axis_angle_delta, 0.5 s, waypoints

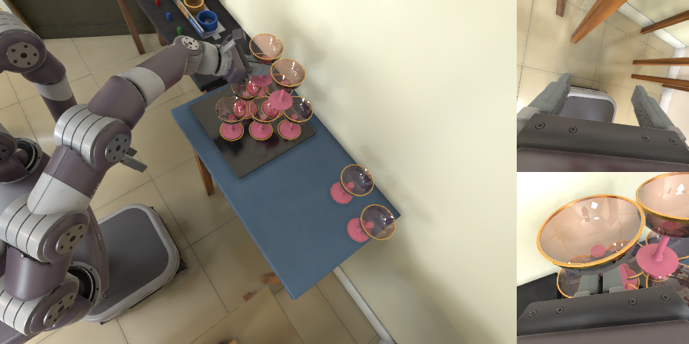R 728 36 956, 88 -21 -42, -23 -97 -1, 9. L 304 154 628, 40 -33 -85, 6 -92 39, 94. Base. Camera 367 -372 1515, 28 27 -92, 82 -56 9

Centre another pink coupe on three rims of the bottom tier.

right position: 0.0 0.0 -0.4; gripper: 3.9
left position: 0.0 0.0 0.0
base: 0.0 0.0 0.0
